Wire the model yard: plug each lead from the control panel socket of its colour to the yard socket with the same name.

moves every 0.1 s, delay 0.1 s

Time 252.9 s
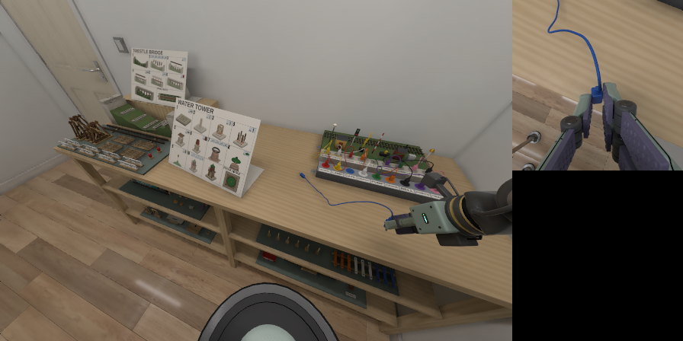C543 R590598301498591542600501502011e581586197

R524500524506507499500
R511500543507507499500
R502500554507507499500
R498499561507507499500
R496499563507507498500
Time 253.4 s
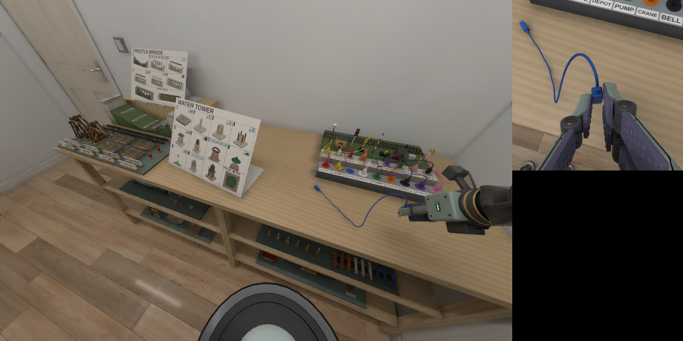C543 R602598314505586551599501489011e585587204

R496500562507508498500
R496499562508508498500
R496499562508507498500
R496500562508507498500
R496501562507507498500
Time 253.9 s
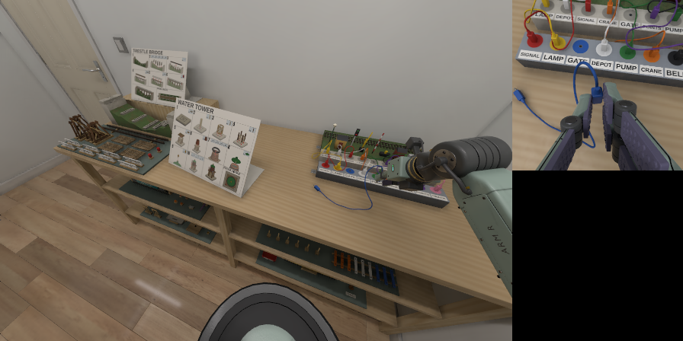C543 R601598345514579559597500476011e592584225

R496500560507507498500
R496502553506506498500
R496506543506505498500
R497514526504503498500
R497522513
